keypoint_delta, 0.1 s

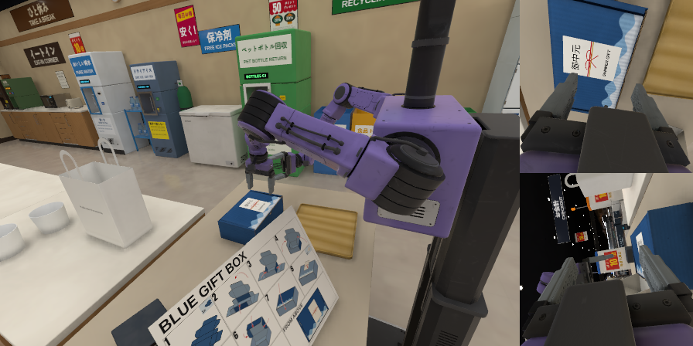R 17 462 1018, -86 0 -50, 0 100 0, 94. L -37 460 840, -3 100 6, 89 5 -46, 83. Base. Camera 637, -4 43 90, 100 9 0

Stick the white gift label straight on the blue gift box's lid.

R520485523500500500500500500 L489446470511501493491500504
